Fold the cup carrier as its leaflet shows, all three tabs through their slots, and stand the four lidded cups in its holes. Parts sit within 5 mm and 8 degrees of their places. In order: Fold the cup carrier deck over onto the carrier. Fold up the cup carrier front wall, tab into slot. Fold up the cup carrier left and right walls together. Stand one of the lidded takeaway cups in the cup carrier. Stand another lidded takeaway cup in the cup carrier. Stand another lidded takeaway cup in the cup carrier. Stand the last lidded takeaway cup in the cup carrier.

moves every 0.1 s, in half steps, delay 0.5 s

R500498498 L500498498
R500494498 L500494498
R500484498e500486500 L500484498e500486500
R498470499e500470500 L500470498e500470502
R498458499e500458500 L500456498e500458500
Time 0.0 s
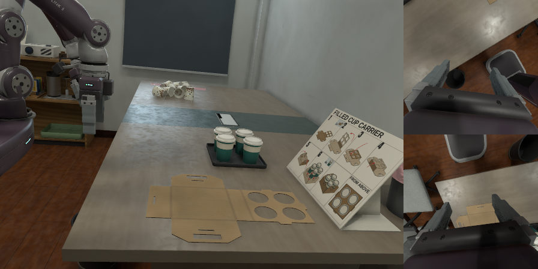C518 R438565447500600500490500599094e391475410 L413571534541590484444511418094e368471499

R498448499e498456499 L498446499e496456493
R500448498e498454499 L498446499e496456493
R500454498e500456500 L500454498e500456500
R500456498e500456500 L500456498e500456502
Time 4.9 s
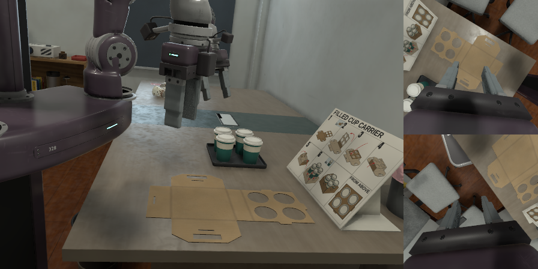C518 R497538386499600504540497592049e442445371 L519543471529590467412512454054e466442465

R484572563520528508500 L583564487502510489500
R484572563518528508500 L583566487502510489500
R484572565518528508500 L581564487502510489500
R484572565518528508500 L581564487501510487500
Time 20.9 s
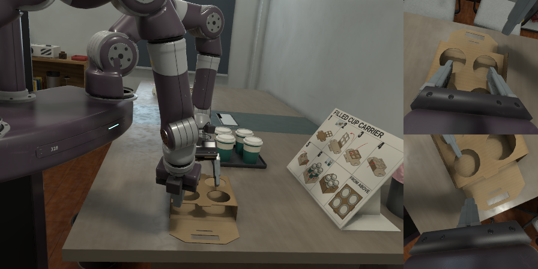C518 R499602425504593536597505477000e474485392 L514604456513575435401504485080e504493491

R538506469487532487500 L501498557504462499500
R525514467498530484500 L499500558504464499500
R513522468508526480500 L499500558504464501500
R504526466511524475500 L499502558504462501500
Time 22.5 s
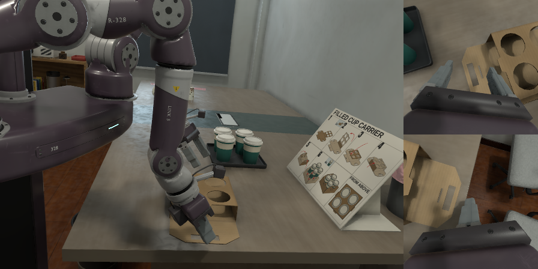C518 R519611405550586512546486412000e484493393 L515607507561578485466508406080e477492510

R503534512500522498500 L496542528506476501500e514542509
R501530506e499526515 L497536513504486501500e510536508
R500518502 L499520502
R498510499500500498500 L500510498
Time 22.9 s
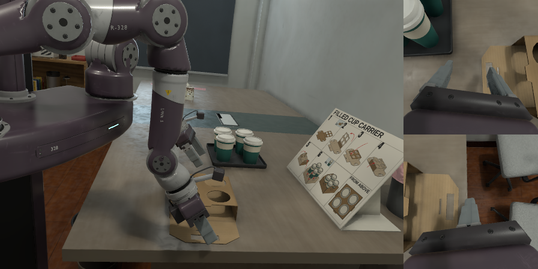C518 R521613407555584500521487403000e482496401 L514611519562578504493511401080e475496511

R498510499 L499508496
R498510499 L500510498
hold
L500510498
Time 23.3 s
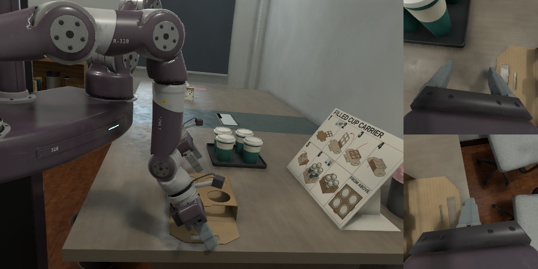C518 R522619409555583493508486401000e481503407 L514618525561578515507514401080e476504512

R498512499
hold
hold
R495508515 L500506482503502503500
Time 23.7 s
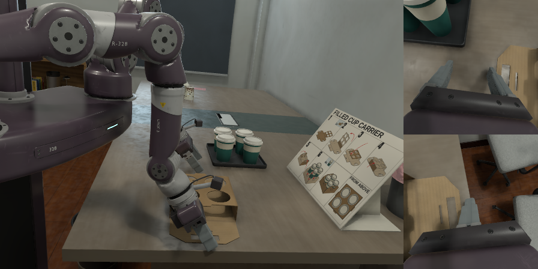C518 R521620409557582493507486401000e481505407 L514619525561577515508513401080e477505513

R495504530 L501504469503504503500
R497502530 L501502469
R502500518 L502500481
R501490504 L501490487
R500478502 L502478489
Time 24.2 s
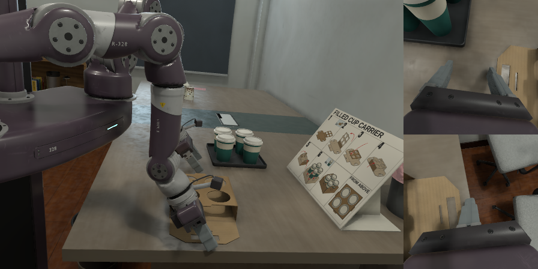C518 R521620409557582492507486401000e481505407 L514619525561578515508512401079e476505513

R499464506504500501500 L499466488
R498454511506500501500 L498458484496502499500
R498448519508498500500 L498454476491502498500
R498446527508498500500 L501450467489502498500
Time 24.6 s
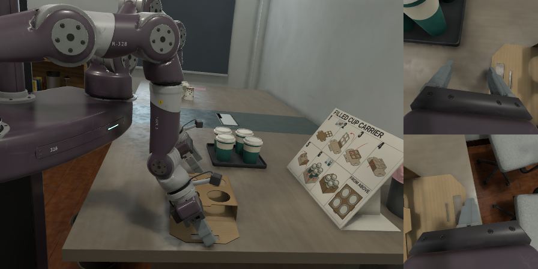C518 R521619413556583492507485401000e479504410 L514618522561578515507514401079e478504511

R498446535508500500500 L501450459490502500500
R498450546510500500500 L503454450490500500500
R498458552508498500500 L503462442492500500500
R497468556 L502472440494502499500
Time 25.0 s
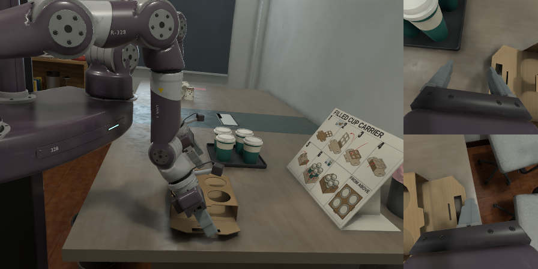C518 R521612414555583493507488401000e478498409 L514611520561578514506513401079e477498509

R497482556 L503486442
R498492552 L503494450
R498498537502500500500 L501498461
R498498527 L499498469
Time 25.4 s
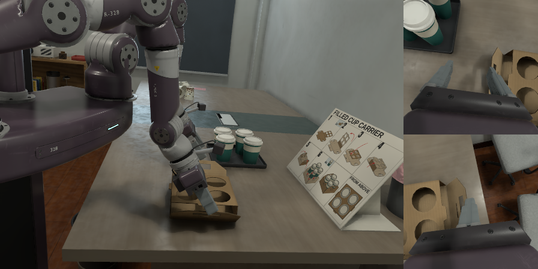C518 R520601422555583498507493400000e473488410 L515600512561579510507507401079e477487505

R499502521 L500500471
R498498519 L503500477
R497498513 L500500484
R499498504e499502504 L498498492e496500491
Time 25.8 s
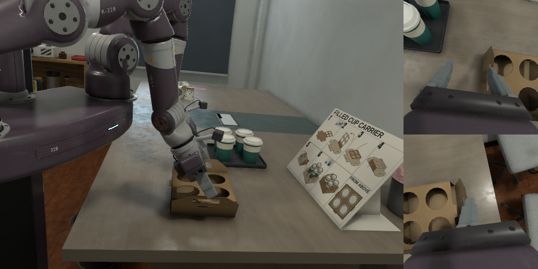C518 R519598432555584499507494400000e469486414 L515598503561579508507505400080e480483498

R499494488e504492493 L498494511
R499486467e508480480 L494486528
R490472447e503466470 L484472547
R477460438e496452464 L472458556
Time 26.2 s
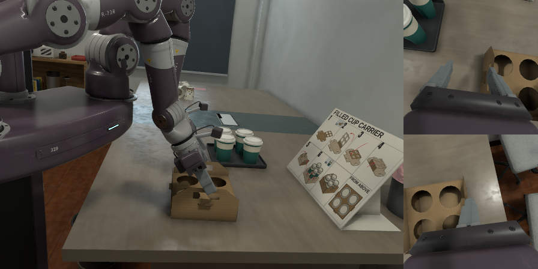C518 R519598437555584499507494400000e467487417 L516598497561579508507505400079e482483496

R468454433e491444461 L463452560
R469454435e489448461 L462454556
R480468457e492466473 L474468539
R491488479e495488489 L489488515
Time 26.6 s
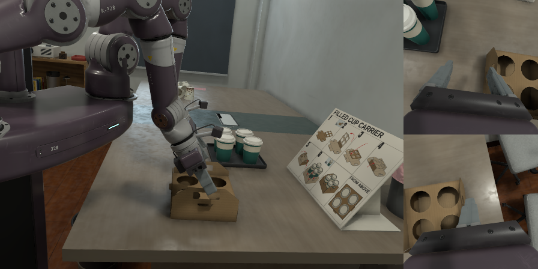C518 R519596433555584500508495400000e468485415 L515596501561579508506505400080e480482496

L499498502
L500498500
hold
hold
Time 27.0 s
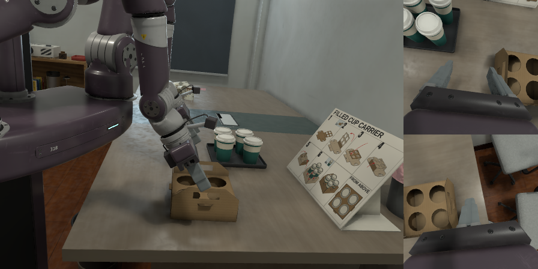C518 R514588421555583500508495400000e466474407 L508588512561579508506505400080e469474500

R498498499
hold
L505500505500500500514
L525500535500504498500
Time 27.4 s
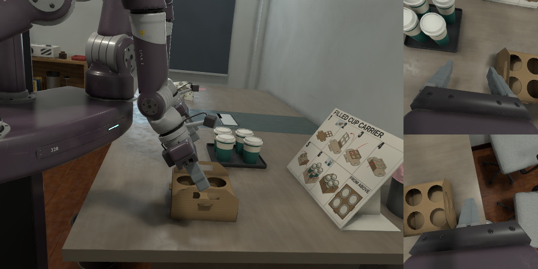C518 R513586419555583500508495400000e465472406 L507586514561579508506505400080e467472500

L547502569497510497500
L559504587495512497500
L562506588498512499500
L562504588498510499500
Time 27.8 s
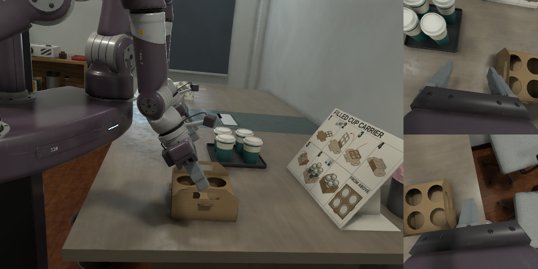C518 R513586419555583500508495400000e465472406 L507586514561579508506505400080e467472500

L561502586497510497500
L561502584497510497500
L557502579500510498500
L536500551
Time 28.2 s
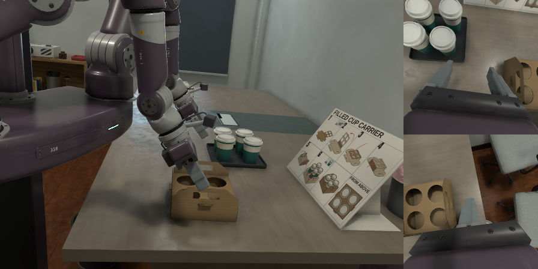C518 R513586419555583500508495400000e465472406 L516587527563578502500503400080e471476507

L513498522
hold
hold
L498498499500500498500
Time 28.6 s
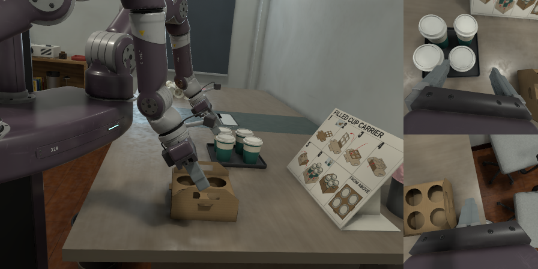C518 R513586419555583500508495400000e465472406 L531588547563577494491500400094e477484516

hold
hold
L500498498
hold
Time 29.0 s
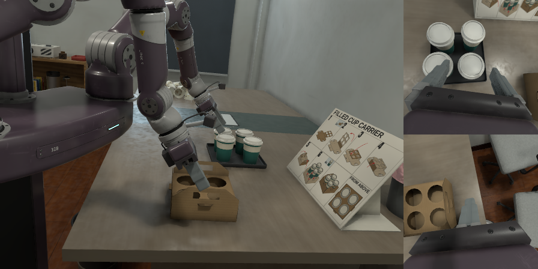C518 R513586419555583500508495400000e465472406 L534588552564577493490500401094e479489518

hold
hold
L498496499
hold
L499496496
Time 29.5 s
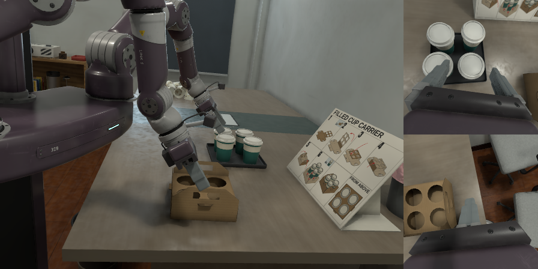C518 R513586419555583500508495400000e465472406 L534588552564576493489500401094e479489518

hold
hold
L536498498500504500495
L573500495500508500500
L591500493500510500500
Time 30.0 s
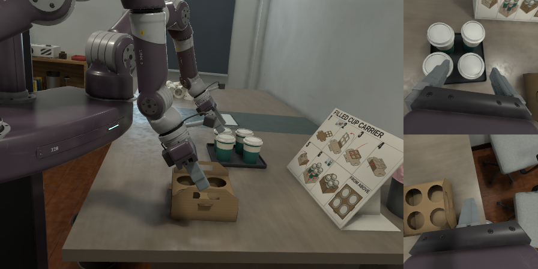C518 R513586419555583500508495400000e465472406 L534588552564576493489500401094e479489518

L591500495502510500500
L589498496502510500500
L583498493500508500500
L552496496
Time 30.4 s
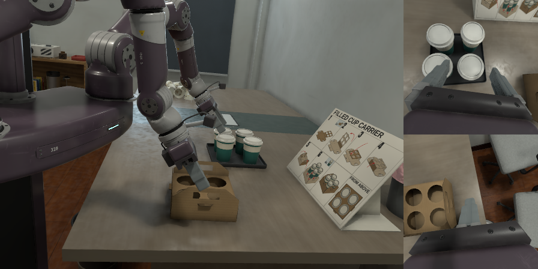C518 R513586419555583500508495400000e465472406 L537588552564576492488500401092e480489518

L520496497501502498500
hold
hold
hold
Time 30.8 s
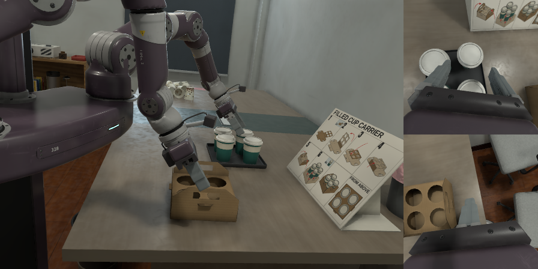C518 R513586419555583500508495400000e465472406 L556589551563577487481500402089e491497516

hold
L507516496
L515536494
L521550491
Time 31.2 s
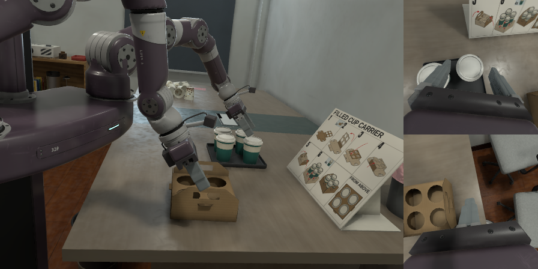C518 R513586419555583500508495400000e465472406 L563589551563577486478500402089e494501515

L523550493
L513532495
hold
hold
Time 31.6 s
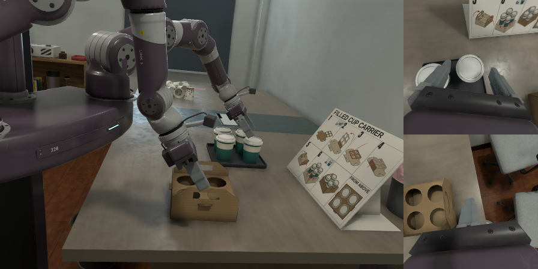C518 R513586419555583500508495400000e465472406 L564591551563577486478500402089e495502515

hold
hold
hold
L498496499500500500486
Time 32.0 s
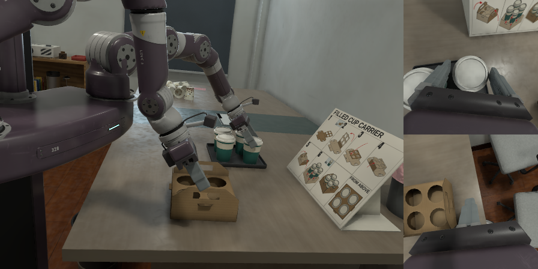C518 R513586419555583500508495400000e465472406 L568600550563577486478500402089e498512515

L498492499
L498490499
L500488498
L498476499
L497460495500500500496
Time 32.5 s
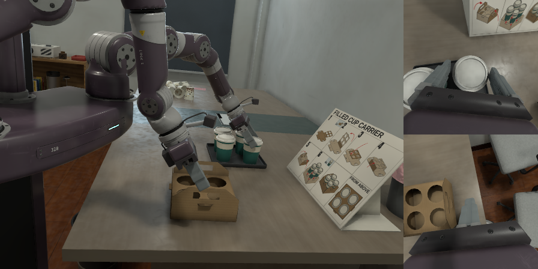C518 R513586419555583500508495400000e465472406 L568600550563576486479500402089e498512515

L490438482500504500500
L481426461500510500500
L469432437500518500500
L458450415500522500500
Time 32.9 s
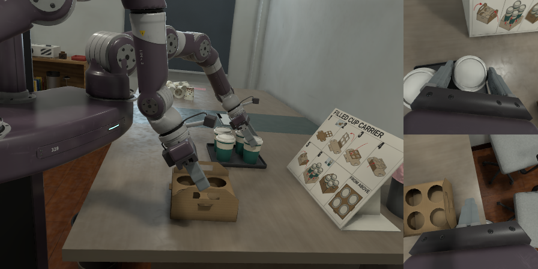C518 R513586419555583500508495400000e465472406 L568599550563577486479500402079e498511515

L456460406498524500500
L453462404498526500500
L453462404498528500500
L453462402498528500500
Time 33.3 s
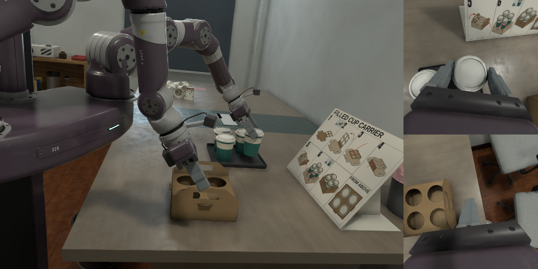C518 R513586419555584500507494400000e465472406 L567588546563577485476500403078e497499513

L453466402498528500500
L453470404498526500500
L453478404498526500500
L453484404498526500500
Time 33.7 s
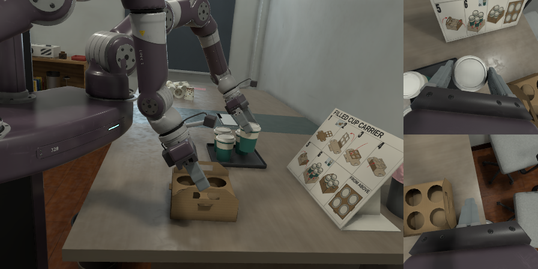C518 R513586419555584500507494400000e465472406 L558579528559577475461501408078e493483507

L451490405498526500500
L451494405498526500500e500478471
L451496405498526500500e502480473
L454498406498526500500e501484471
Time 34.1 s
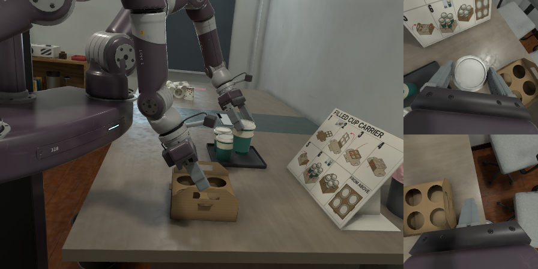C518 R513586419555583500507494400000e465472406 L549572508554577465444501417078e490472499

L452498407498526500500e501486467
L455496414500524500500e499488467
L471496445500516500500e499492480
L486498476e501500496
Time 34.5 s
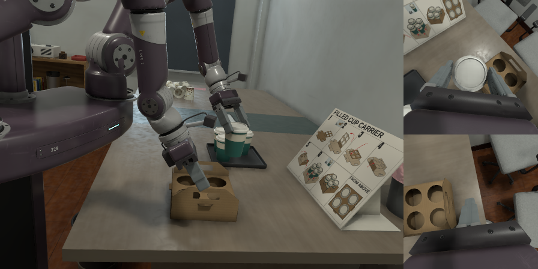C518 R513586419555583500507494400000e465472406 L540571491547577457432500427078e488465491

L495498495e500502502
Le500502502
hold
hold
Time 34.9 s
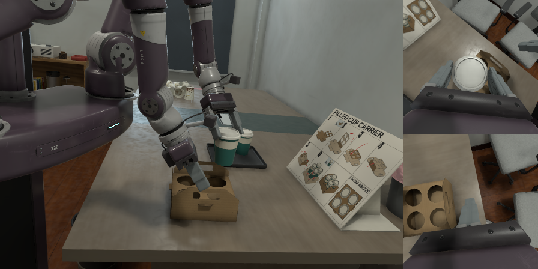C518 R513586419555583500507495400000e466472406 L530571469538577448419500442078e488462484

hold
hold
hold
hold
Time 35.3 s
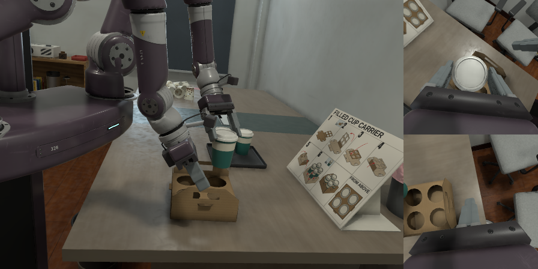C518 R513586419555583500508495400000e465472406 L529571467536577447417500444078e488462483

hold
L496500458
L498502418
L499508414
L498518437
L496546466498502499500
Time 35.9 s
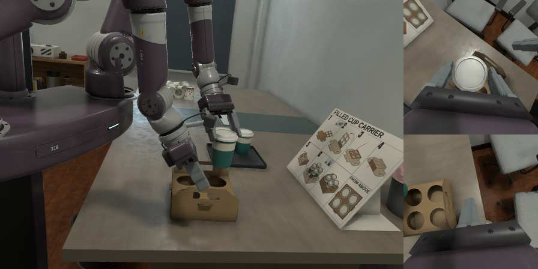C518 R513586419555583500508495400000e465472406 L529571466536577447417500444078e488462483

L495574489
L498590499
L496590501
L496574499
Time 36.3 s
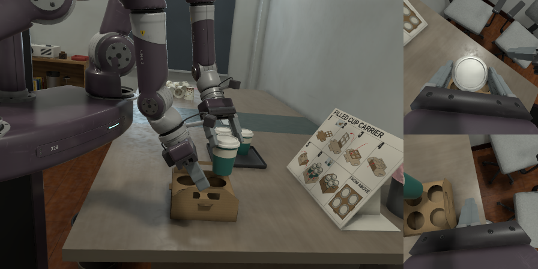C518 R513586419555583500507495400000e465472406 L529572454536577447417500444078e490461475

L496552499
L496530499
L496516501
hold
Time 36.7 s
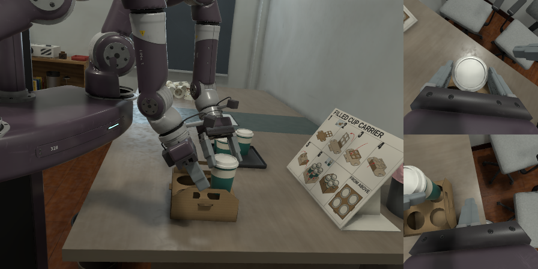C518 R513586419555583500508495400000e465472406 L529587450535576446417500445078e499474477

L498500499
hold
hold
L498500500
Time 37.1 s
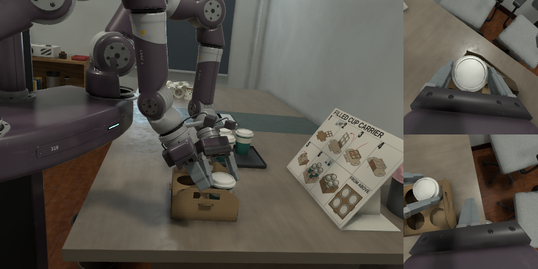C518 R513586419555583500508495400000e465472406 L529599450536576446417500445078e504486479

L498502500
hold
hold
L498500499500500500514
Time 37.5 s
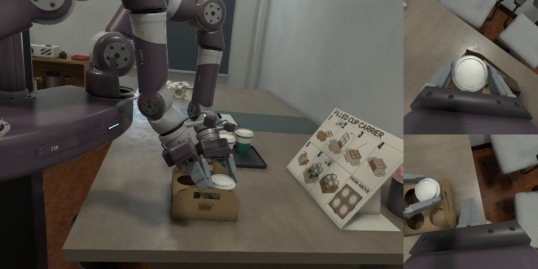C518 R513586419555583500508495400000e465472406 L529600450536577446417500445078e504487479

L498498499500500500508
L498494499
L498488499
L498466499
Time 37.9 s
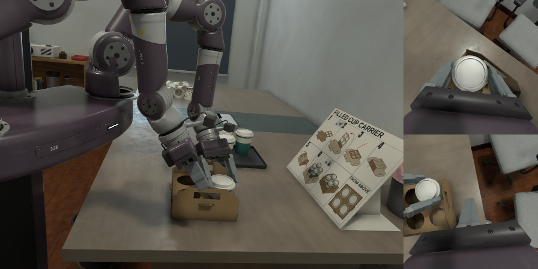C518 R513586419555583500508495400000e466472406 L529601450536576446417500445078e504488479

L499444504500498500500
L506440534500490500500
L515452566500482500500
L523472591500474500500
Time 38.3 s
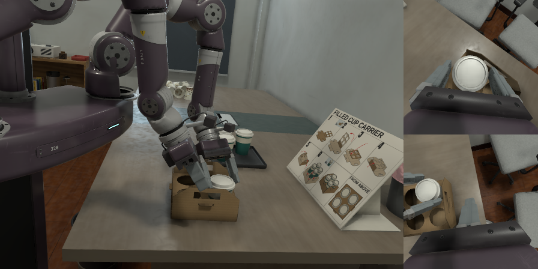C518 R513586419555583500508495400000e466472406 L529600450536576446417500445086e504487479

L526490603500470500500
L527496609500470500500
L526496611502470500500
L526496611502468500500
